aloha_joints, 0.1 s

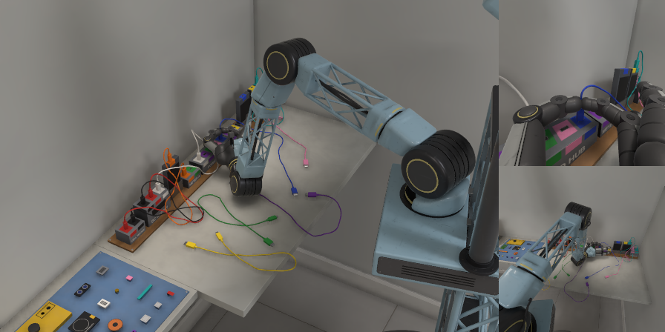R joints 30 74 11 98 27 -93 77, 773 -448 909, 56 -82 9, -83 -56 0, 0, tips 0 -12 159, 30 103 172, 0 7 161, -30 103 172. Torso joints 593. Base. Camera 116 1435 2290, 22 -76 -61, -96 -27 -2
[0.531, 1.295, 0.185, 1.716, 0.465, -1.627, 1.346, 0.00, 0.000, -0.012, 0.159, 0.030, 0.103, 0.172, 0.000, 0.007, 0.161, -0.030, 0.103, 0.172, 0.593, 0.000, 0.000, 0.000]

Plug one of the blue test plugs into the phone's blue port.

[0.527, 1.298, 0.199, 1.705, 0.503, -1.634, 1.329, 0.00, 0.000, -0.009, 0.157, 0.030, 0.109, 0.169, 0.000, 0.002, 0.158, -0.030, 0.109, 0.169, 0.593, 0.000, 0.000, 0.000]
